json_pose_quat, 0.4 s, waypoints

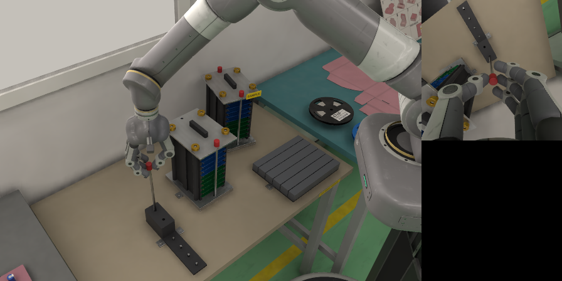R 682 -80 1024, 4 1 -100, 96 26 4, 13, tips 0 -16 174, 30 12 176, 0 19 178, -30 13 176. Base. Camera 419 706 1826, 9 -75 -66, -99 -13 1
{"arm": {"position": [0.682, -0.080, 1.024], "rotation": [0.013, 0.607, 0.794, 0.017], "gripper": 0.013, "thumb": [0.000, -0.016, 0.174], "index": [0.030, 0.012, 0.176], "middle": [0.000, 0.019, 0.178], "ring": [-0.030, 0.013, 0.176]}, "base": [0.000, 0.000, 0.000]}

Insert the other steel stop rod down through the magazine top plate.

{"arm": {"position": [0.682, -0.079, 1.027], "gripper": 0.000, "thumb": [0.000, -0.005, 0.170], "index": [0.030, 0.009, 0.175], "middle": [0.000, 0.007, 0.174], "ring": [-0.030, 0.010, 0.175]}}
